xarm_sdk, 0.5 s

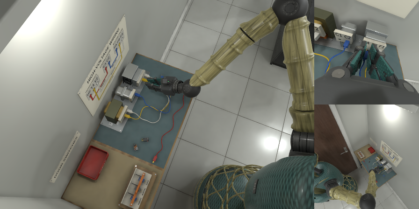R 786 -317 97, 86 -4 -51, -5 -100 -1, 13. Camera 594 211 1229, 10 -36 -93, -94 -35 3
arm.set_servo_cartesian([786.4, -316.6, 96.8, -179.4, -59.6, -3.2])
arm.set_gripper_position(97)

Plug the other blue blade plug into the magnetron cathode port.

arm.set_servo_cartesian([800.6, -317.2, 78.3, -179.0, -60.0, -2.9])
arm.set_gripper_position(0)
